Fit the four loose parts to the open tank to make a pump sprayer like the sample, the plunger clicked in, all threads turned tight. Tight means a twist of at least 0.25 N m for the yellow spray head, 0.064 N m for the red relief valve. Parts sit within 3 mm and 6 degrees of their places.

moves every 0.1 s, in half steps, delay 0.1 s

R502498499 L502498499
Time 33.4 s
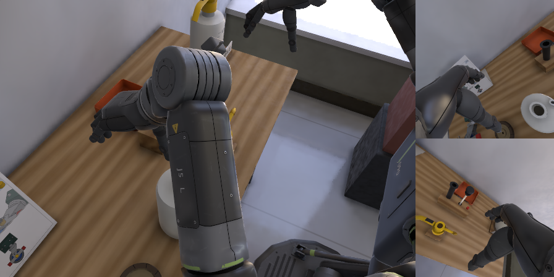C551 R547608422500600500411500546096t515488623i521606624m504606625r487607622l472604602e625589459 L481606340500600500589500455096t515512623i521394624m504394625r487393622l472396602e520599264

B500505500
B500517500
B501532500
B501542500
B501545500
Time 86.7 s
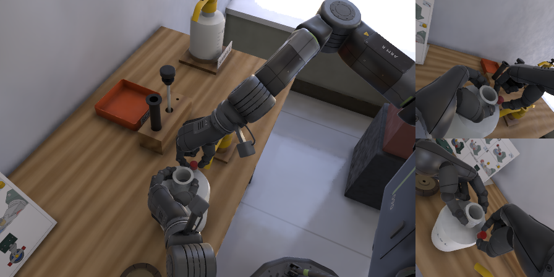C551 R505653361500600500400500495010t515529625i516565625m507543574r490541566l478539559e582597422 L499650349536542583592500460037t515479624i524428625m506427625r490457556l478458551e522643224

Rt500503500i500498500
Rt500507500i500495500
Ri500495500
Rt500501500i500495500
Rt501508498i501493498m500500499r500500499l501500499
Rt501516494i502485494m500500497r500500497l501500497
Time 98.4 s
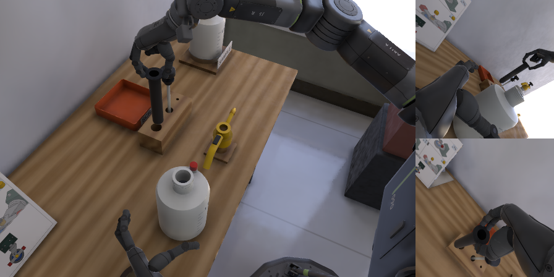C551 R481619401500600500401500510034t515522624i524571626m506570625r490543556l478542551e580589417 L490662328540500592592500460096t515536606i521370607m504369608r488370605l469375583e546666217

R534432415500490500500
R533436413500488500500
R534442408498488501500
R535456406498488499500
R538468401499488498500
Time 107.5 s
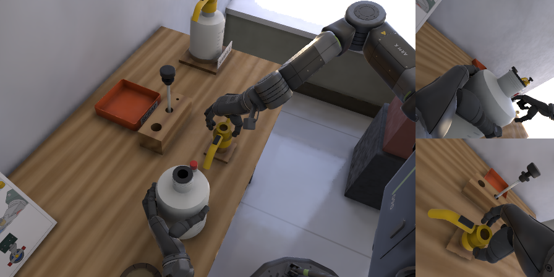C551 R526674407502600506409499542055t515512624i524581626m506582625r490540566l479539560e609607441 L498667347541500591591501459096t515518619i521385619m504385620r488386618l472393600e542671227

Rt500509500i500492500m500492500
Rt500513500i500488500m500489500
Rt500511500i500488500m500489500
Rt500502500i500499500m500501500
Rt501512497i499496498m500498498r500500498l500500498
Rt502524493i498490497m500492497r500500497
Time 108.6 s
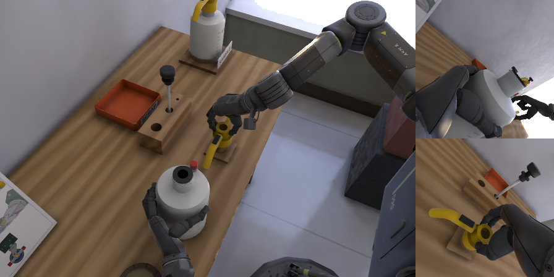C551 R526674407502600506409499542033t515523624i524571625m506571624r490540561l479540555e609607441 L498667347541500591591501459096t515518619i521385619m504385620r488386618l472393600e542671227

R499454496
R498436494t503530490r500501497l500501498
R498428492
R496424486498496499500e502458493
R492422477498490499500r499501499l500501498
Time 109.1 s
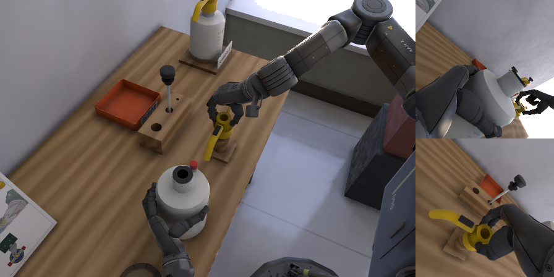C551 R525659406502600505409500541032t515523624i525570625m505571624r490541558l479541553e610600441 L498667347541500591591501459096t515518619i520385619m504385620r488386618l472393600e542671227

R484418463494484502500
R479414450492478502500
R475412444490476503500r500501499
R474410441490476503500
R471416435490476503500
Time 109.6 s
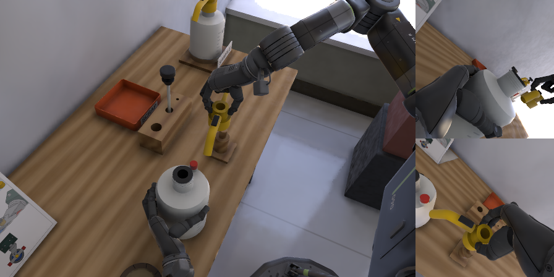C551 R519637393500600499403500523032t515523624i525570625m505571624r490542556l478542551e606591437 L498667347541500591591501459096t515518619i520385619m504385620r488386618l472393600e542671227

R469428428492478502500
R464456416494486502500e446472460
R459482407e435474451
R456500402e427482442 Lt499493502i501502500r500504501
R456504402e428488438
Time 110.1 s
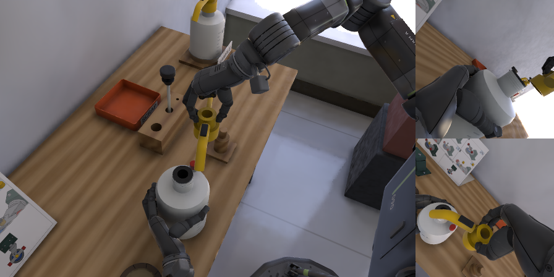C551 R509628371500600495401500513032t515523624i525570625m505571624r490542556l478542551e591584425 L498667347541500591591501459096t515518619i521385619m504385620r488386618l472393600e542671227

R459506407e433490435
R463506413
R471502429 Li500502501m500502500r500503501
R481502449
R492498475
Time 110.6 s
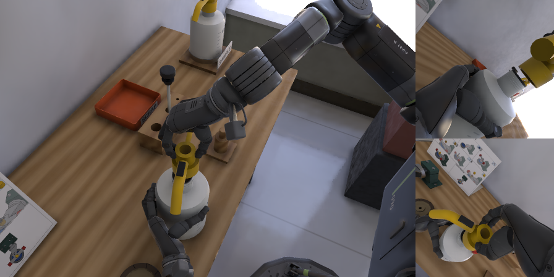C551 R500629350500600495401501513032t515523624i525570625m505571624r490542556l478542551e577583410 L498667347541500591591501459096t515518619i521385618m504385620r488386617l472393600e542671227

hold
R502496501
hold
R502498501
R503502503501498502500
R505504503501498504500
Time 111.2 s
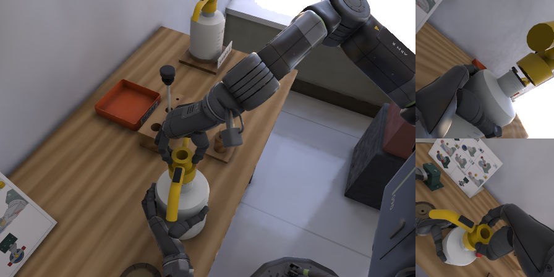C551 R499630349499600495401500513032t515523624i525570625m505571624r490542556l478542551e576583409 L498667347541500591591501459096t515518619i521385618m504385620r488386617l472393600e542671227

R505506503503500503500
R505506503503500503500
R502506501
R502508501
R502508501
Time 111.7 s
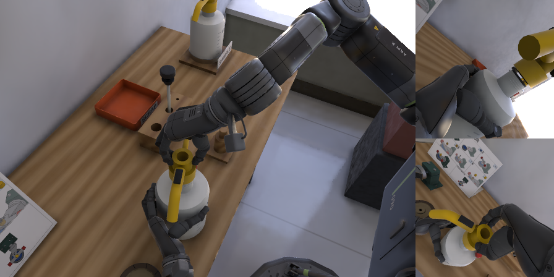C551 R499632350497600497401498512032t515523624i525570625m505571624r490542556l478542551e576584410 L498667347541500591591501459096t515518619i521385618m504385620r488386617l472393600e542671227

R504508501
R504508501
R504510501
R502506501
R502504501
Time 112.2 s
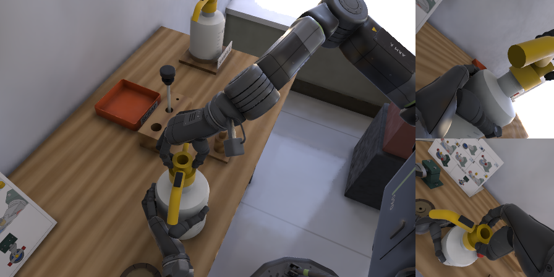C551 R499635350497600497401498512032t515523624i525570625m505571624r490542556l478542551e576585410 L498667347541500591591501459096t515518619i521385618m504385620r488386617l472393600e542671227

R502502501
R502504501
R502502501
R502502501
R502504501
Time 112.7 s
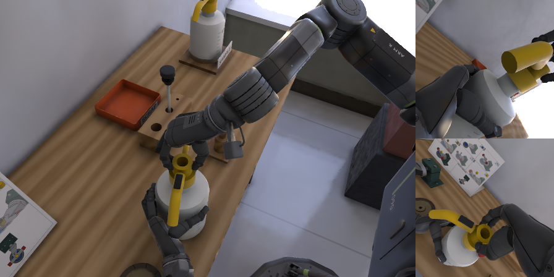C551 R499636350497600497401498512032t515523624i525570625m505571624r490542556l478542551e576585410 L498667347541500591591501459096t515518619i521385618m504385620r488386617l472393600e542671227

R502498501 Li499502501l501501501
hold
Ri497484495m501487496r500501499
hold
Lm500501501l500502501
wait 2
R502498501500512500500
R502498501500528500500
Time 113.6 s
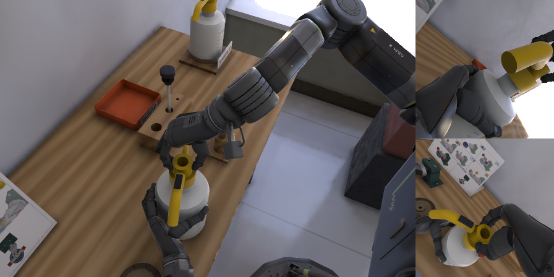C551 R499636350497600497401498515033t515523624i524570625m507571625r490543556l478542551e576585410 L498667347541500591591501459096t515518619i521385618m504385620r488386617l472393600e542671227

R502498499501538502500
R504498499501540502500 Lt498494502
R504498501500540500500
R502498501500540500500
R502498501500540500500 Lt499493502i500503501
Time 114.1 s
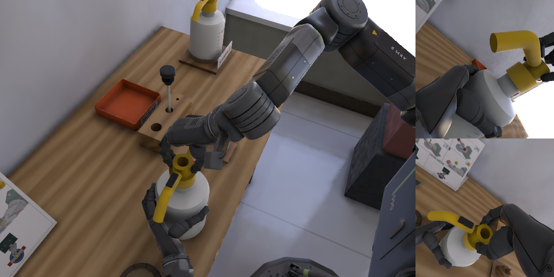C551 R499636350496600498412498548033t514523624i524570625m507571625r490543556l478542551e572582402 L498667347541500591591501459096t514518619i521385618m504385620r488386617l472393600e542671227

R502498499500540500500t504527491i498486496m499488496 Ll499501501
R502498501500528500500t502513498i499493499m500495499
R502498501501512502500t500499500i500501500m501500500
Rt500499500m500501500 Ll500502501
Rt500499500i500502500m500502500
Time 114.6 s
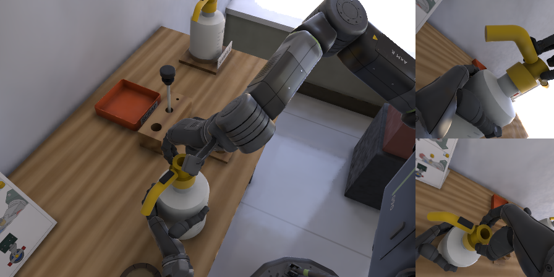C551 R499636350495600499424497565036t514520624i524572625m507572625r490543556l478542551e570581397 L498667347541500591591501459096t515518619i521385618m504385620r488386617l471393600e541671227

Rt500499500i500502500m500502500
Rt500497500i500504500m500504500 Lm500502500
Rt501490500i500509500m500509500r500498504l500499504
Rl500499503
Rt501494500r500498507l501498506
Rt500499500l500499503
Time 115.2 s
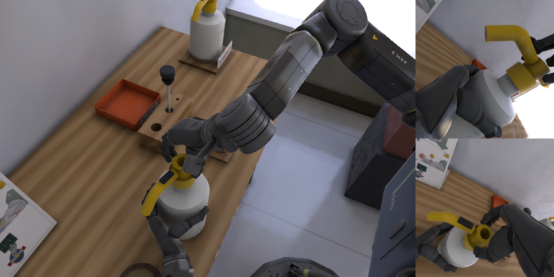C551 R499636350495600499424497564055t515511624i524581625m507581625r490541559l478540554e570581397 L498667347541500591591501459096t515518619i521385618m504385620r488386617l471393600e542671227

Rr500500504l500500503
Rm499500500r500500502l500500502
R502486501501500498500r500500502l501499502
R502470501501500496500r500500502l501500501
R500462516501500496500l501500501
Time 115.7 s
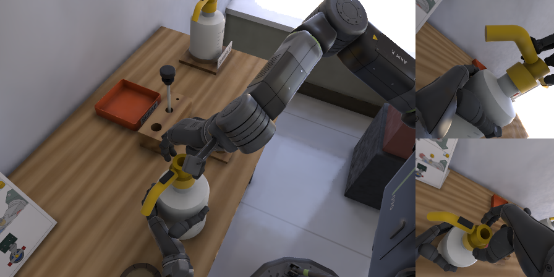C551 R499635350497600499424498564056t515511624i524581625m506582625r490540565l479539559e570580396 L498667347541500591591501459096t515518619i521385618m504385620r488386617l471393600e542671227

R497464542501500496500t500501500i499499500m500499500r500500501
R497482567501500496500t500507500i499493500m500494500
R496500580t500512500i500488500m500488500
R497524561t500512500i500488500m500488500
R500542531t500511500i500488500m500488500
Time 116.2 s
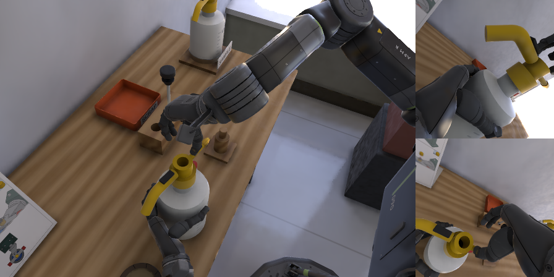C551 R498631363500600500423500564039t515519625i524573625m506574625r490540566l479539559e574580404 L498667347541500591591501459096t515518619i521385618m504385620r488386617l471393600e542671227

R527538501t500510500i500490500m500489500
R562516486t500509500i500494500m500495500
R580500465t500504500i500496500m500496500 Ll500501500
R577498445m500499500
R551498425t500506498i499495499m500495499r500500499l500500499
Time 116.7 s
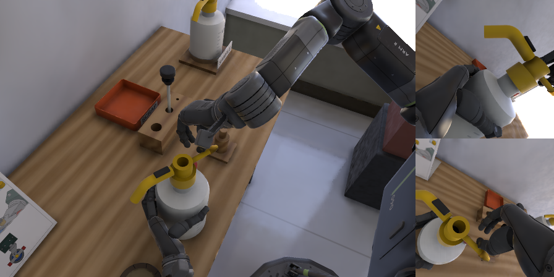C551 R509637361499600500423499564013t515533624i524561626m506562625r490540566l479539559e577579407 L498667347541500591591501459096t515518619i521385618m504385620r488386617l471393600e542671227

R525500413t499500500i500500499m500499500
R493500411i500501500r500499500l500500501
R468500415t500496501r500500501l500500501
R442500435e454530425
R424500456t501500500e457546439
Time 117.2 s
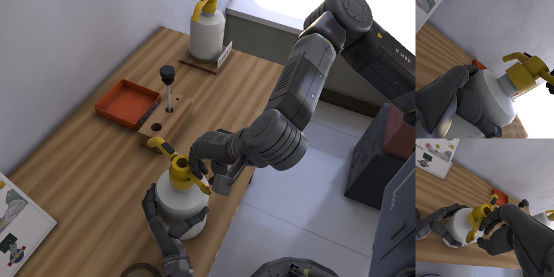C551 R509637339500600500423500564012t515533624i523560625m506560625r490540566l479539560e567580389 L498667346541500591591501459096t515518619i521385618m504385620r488386617l471393600e542671227

R415500485e464556458
R412500512e475544469
R422500543
R436498564m501502501
R461498582
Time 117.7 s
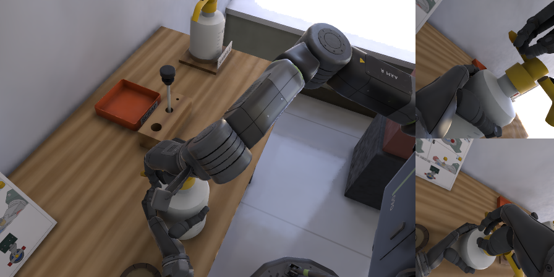C551 R488637340501600500423500564011t515534624i523560625m506559625r490540566l479539560e562590383 L498667347541500591591501459096t515518619i521385618m504385620r488386617l471393600e541671227

R485498593
R517498589e529490573
R543498584e540484583
R566498563
R583498542t499500500
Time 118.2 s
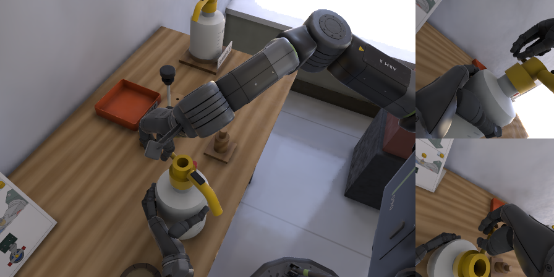C551 R489637361499600500423500564012t517533624i523560625m507561626r490540566l479539560e569588401 L498667347541500591591501459096t515518619i521385618m504385620r488386617l472393600e541671227

R592498513m499499500 Ll500501501
R592498487t498499500
R580500457
R563500434
R539500418t499498501
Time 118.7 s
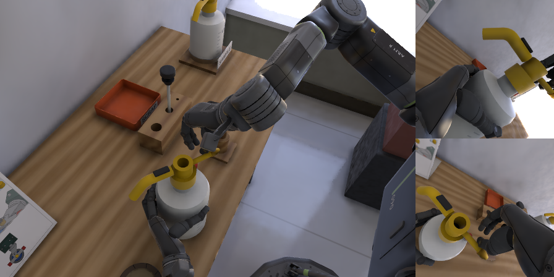C551 R510638359499600500423499564011t515535624i523560625m506560626r490540566l479539560e575584408 L498667347541500591591501459096t514518619i521385618m504385620r488386617l472393600e542671227

R514500410t499498501
R484498413
R459498422e458516424
R437500442t501500500e460524428
R421500465t501501500
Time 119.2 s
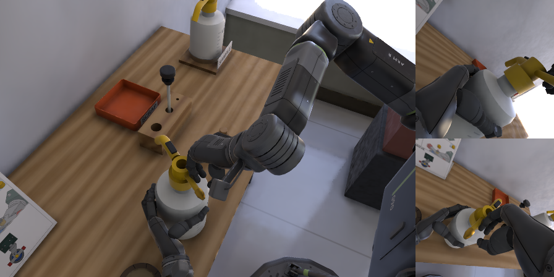C551 R508638338500600500423500564012t514532625i523560625m506560625r490540566l479539560e565585389 L498667346541500591591501459096t514518619i521385618m504385620r488386617l471393600e542671227

R414500495
R415500522
R427500552m501502500e491524496
R442498571m501502500e495534520
R471498586m501503500e503526545
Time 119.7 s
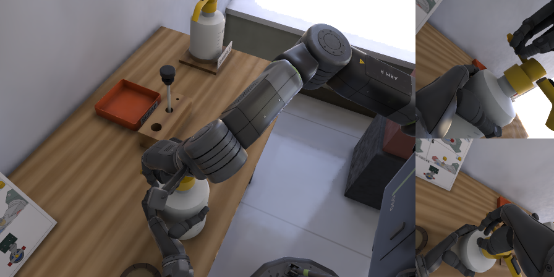C551 R487638341501600500423500564011t515533625i523560625m506559625r490540566l479539560e561592384 L498667347541500591591501459096t515518619i521385618m504385620r488386617l472393600e542671227

R497500592e517512564
R527496588e529500579
R551498578
R548484550m499500501
R526464522t499499499i500501500m499500500
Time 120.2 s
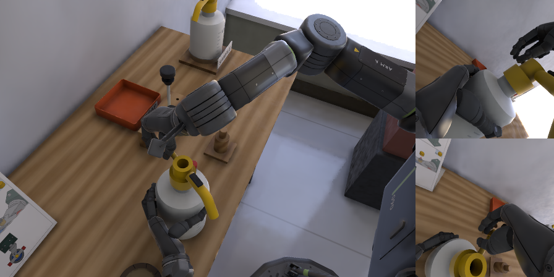C551 R490638363500600500423500564012t516533625i523560625m507562625r490540566l479539560e568592403 L498667347541500591591501459096t515518619i521385618m504385620r488386617l472393600e542671227

R511456495500492500500t500493499i500506500m500505500
R508462483500480500500t500488500i500512500m500511500
R513478478500470500500t500484500i500516500m500515500
R517490477500466500500t500483500i500517500m500517500
R517496477500466500500
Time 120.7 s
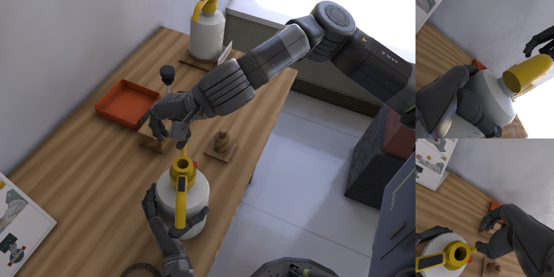C551 R493631360499600500414499552040t515520624i523575625m506574625r490540566l479539560e571589405 L498667347541500591591501459096t515518619i521385618m504385620r488386617l472393600e542671227

R516498475500464500500
R516498475500464500500
R517498477500464500500
R515498478498466501500
R515498478498468501500
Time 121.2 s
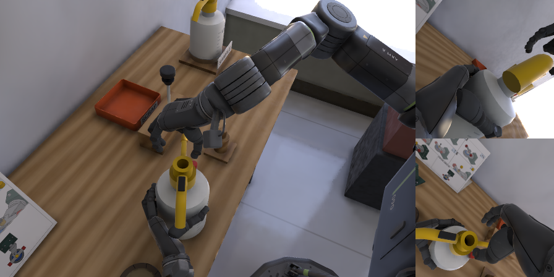C551 R497630354499600501402499522058t515510624i523583625m507583625r490540566l479539560e573591409 L498667347541500591591501459096t515518619i521385618m504385620r488386617l472393600e542671227

R514498482500474500500
R511498487500478500500
R506498492
R504498499498496501500
hold
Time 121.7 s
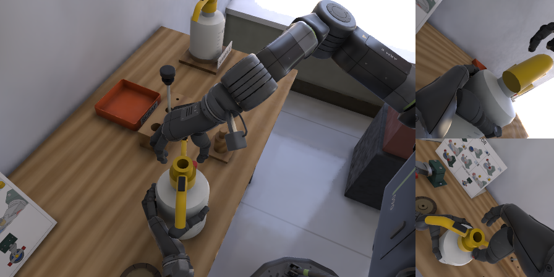C551 R499631350500600500400500504058t515510624i523583625m507583625r490540566l479539560e573592411 L498667347541500591591501459096t515518619i521385618m504385620r488386617l472393600e542671227

R502498501500500500500
Rt500501500i500499500m500499500 Lt499493502
R504500501500504500500m500498500 Lt499485504i500506503m500504501r500504502l500502501
R504502501500510500500 Lt499474505i500511505m500507502r500505502
R502506501500514500500m500499500 Lt499472505i500512504r500506502
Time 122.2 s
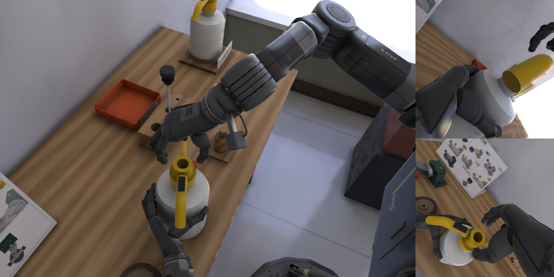C551 R499631350500600500400500505056t515511624i523582625m506582625r490540566l479539560e573592411 L498667347541500591591501459096t515517620i521386619m504385620r488386618l472394600e542671227

R502508499500514500500 Lr500507502
R502508501500516500500 Li500511504
R504506501500516500500 Ll500502502
R504508501500516500500 Lm500507502
R504512501502514499500
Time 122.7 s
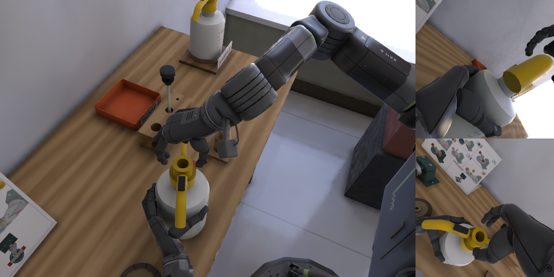C551 R499633350500600500402500519056t515511624i523582625m506582625r490540566l479539560e572592408 L498667347541500591591501459096t515516620i521386619m504386620r488387618l471393601e542671227

R502518501502510499500
R502522501
R504518499
hold
hold
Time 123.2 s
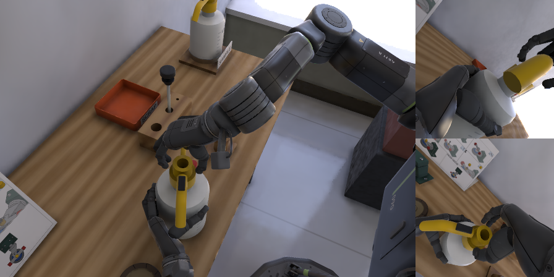C551 R499638350500600501403500525056t515511624i523582625m506582625r490540566l479539560e571593408 L498667347541500591591501459096t515516621i521386619m504386621r488387618l471393601e542671227

Rt500501500i500499500m500499500
Rt500507500i500493500m500493500
Rt500512500i500488500m500488500
R502498501t500512500i500488500m500488500
Rt500510500i500488500m500488500
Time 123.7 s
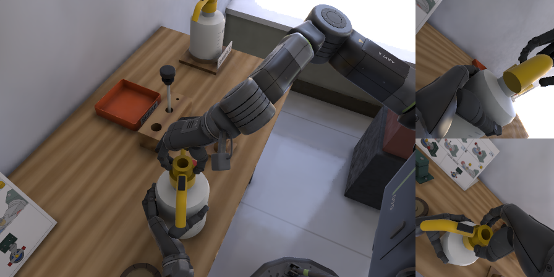C551 R499638350500600501403500525036t515521624i524572626m506572626r490540566l479539560e571593408 L498667347541500591591501459096t515516621i521386619m504386621r488387618l471393601e542671227

Rt500503500i500499500m500498499
Rt501510497i499496498m500494497r500500498l500500499
Rt502521494i499491497m499490495r500500497l500500497
Rt502527491i498486496m499486494r500500497l501500497
Rt502525493m499486495r500500497 Lt498474504m500507501r500508503l501503502
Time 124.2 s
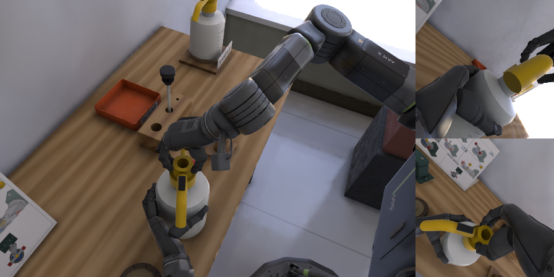C551 R499638350500600501403500525032t515523624i524569625m506571625r490540564l479539557e571593408 L498667347541500591591501459096t515516621i521386619m504386621r488387618l471393601e542671227

Rt502526492i498486497m500484495r500500497l501501498
R503496503498510501500r500500497l501500498
R503496503498522501500r500500497l500500498
R502498501500530500500r500500497l500500498 Lr500509503
R504498499502532499500
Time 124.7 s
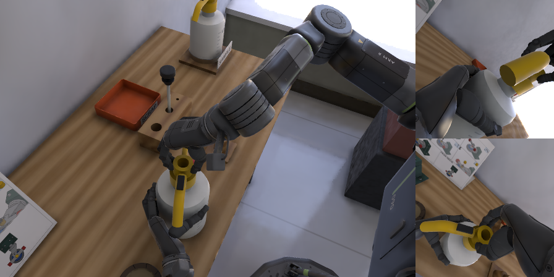C551 R499638350500600500407500537031t515523624i524569625m507570625r490540559l479540554e570592405 L498667347541500591591501459096t515516621i521386619m504386620r488387618l472393601e542671227

R504498501502534499500r500501498l500501498
R504498501500534500500
R502498501500532500500
R502496501500532500500i498487496r499501499l500501499
R504496501500532500500
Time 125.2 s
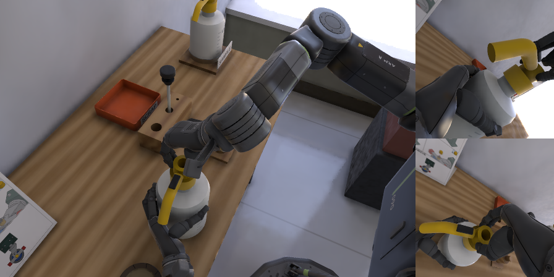C551 R499638350500600500422500562031t514523624i524568625m507571626r490541557l479541552e567590398 L498667347541500591591501459096t515516621i521386619m504386621r488387618l472394601e542671227

R504498501500532500500
R504498501500532500500t506527491r500501499
R504498501500534500500 Lt497474504i499510503r500510503
R504498501500528500500
R504498501500520500500t510527492m498483494r500501499
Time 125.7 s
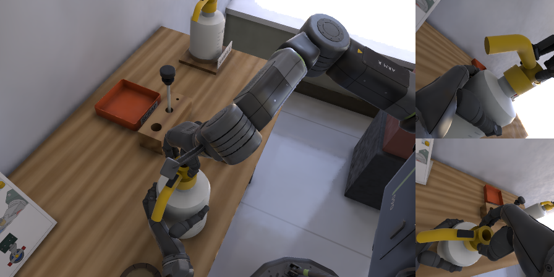C551 R499638350500600500441500581031t509523623i524567625m508571626r490542556l478542551e564590391 L498667347541500591591501459096t515517620i521387619m504386621r488387619l472394601e542671227

R502498501500500500500 L502498501500500500500
Rt513527492
hold
Rt513528492
hold
Rt513527492i498489497m499484494
Rt507513498i499495499m499492498 Lt497481503i500506502m500504501r501509503
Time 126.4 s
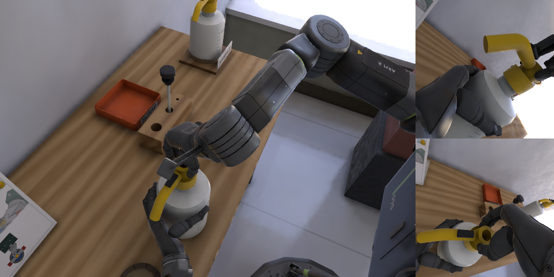C551 R499638350500600500440500580033t510522624i524568625m507572626r490543556l478542551e564590392 L498667347542500591591501458096t515517620i520386619m504386621r488387619l472394601e542672228

Rt499500500i500501500m500500501 Lt497486503i500503502m500503501r501508503
Rt500499500m500501500 Lt497490502i500503501m500502500r501507502
Rt500499500i500502500m500502500 Lt496492501i501503501r501506502
R504498501t501499500i500502500m500502499 Lt497493501i501502501m501501500
Rt501497500i500503500m500503500 Lt497494501r500505502l500502501
Rt503492500i499510500m500507500r500499502l500499503 Lt497495501
Rt503489500i499515500m500510500r500498506 Lt497496501
Rt503492500i499511500r500499504l501497504
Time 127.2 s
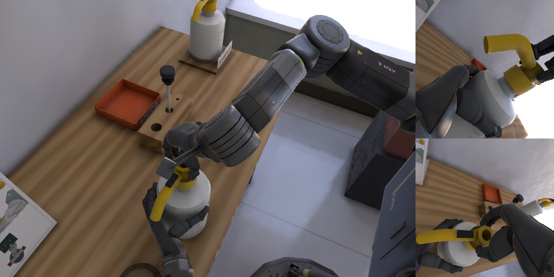C551 R499638350500600500441500581051t513514624i524579625m507580626r490542558l478541553e564590391 L498667347541500591591501459096t514519619i521386620m505386620r488388619l471395602e542671227

Rt502496500i500505500m499504499r500499503l501499504 Lt497496501i500501500m499502501r500504501l501500500
Rr500498504l500499504
Lr501503501
R502484501r500499503l500500502 Lm500501501r501503501
R502462501
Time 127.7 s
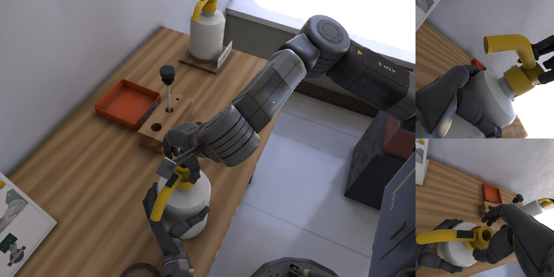C551 R499637350500600500441500581060t514509624i524584625m506584625r490539564l478539559e564590391 L498667347542500591591501458096t514519619i521386619m504386621r488388619l472394601e542671227

R500448523500494500500r500501501l501500501 Lt498496501l499500500
R494450557500488500500r500501501
R489464592500482500500 Lm501502500
R486482605498476501500 Lr500503501
R486494611498474501500
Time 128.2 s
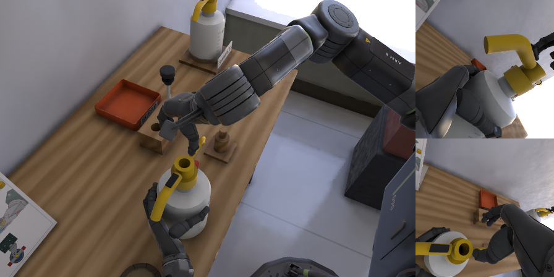C551 R496628366500600500432500573060t514509624i524584625m506584625r490540566l479539559e571586403 L498667347541500591591501459096t514519619i521386619m504386621r488388619l472394601e542671227

R486496611501474502500
R485496609501476502500
R486496611500476500500
R486496611500476500500 Lt499496501
R486496611501474502500
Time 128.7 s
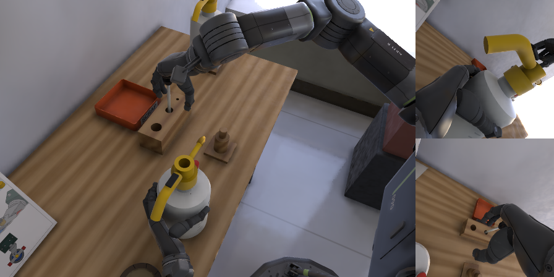C551 R491627395501600500417501556060t514509624i524584625m506584625r490540566l479539559e581591419 L498667347541500591591501459096t514519619i521386619m505386621r488388619l472394601e542671227

R486500611501476502500
R486504611500480500500
R485510607500484500500
R486520599
R489524585
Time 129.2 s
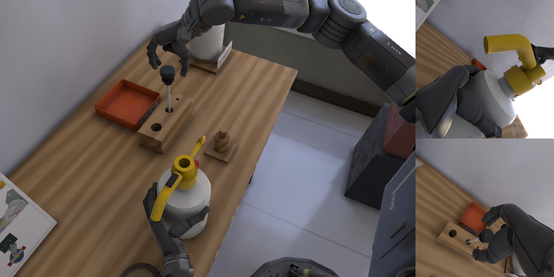C551 R487630422501600499409501541060t514509624i524584625m506584625r490540566l479539559e585597426 L498667347541500591591501459096t515518619i521386619m505386621r488387619l472394601e542671227

R494522564501500502500
R497512538
R500504516
hold
hold
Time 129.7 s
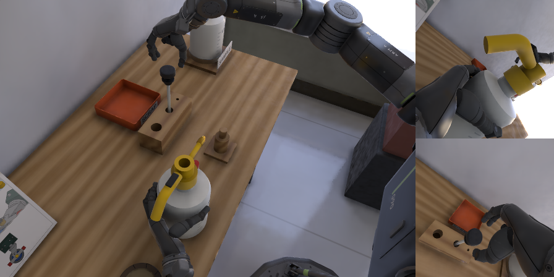C551 R485633432500600499409500541060t514509624i524584625m506584625r490540566l479539559e585599426 L498667347541500591591501459096t514518619i521386619m505386621r488387619l472394601e542671227

R501500498t501501500i500499500
R501512498502498499500t501504500m500499500
R501526498t501509500i500496500m500496500r500500499l500500499
R501534498500498500500t500503500i500499500m500499500r500500501l500501500
R501532498501498502500t500498500m500499500r500500501l500500501
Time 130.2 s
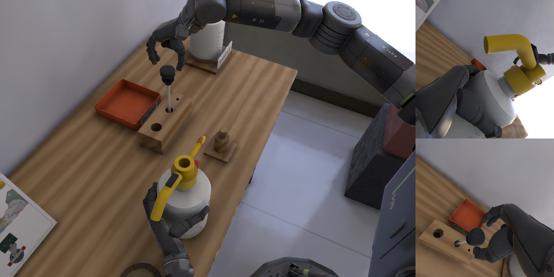C551 R485638431500600500408500540051t515516624i524582625m506582625r490540565l479539559e585601427 L498667347541500591591501459096t515518619i521386619m505386621r488387619l472394601e542671227

R502528499l500500501
R502522499
R502512499
R502504499
hold
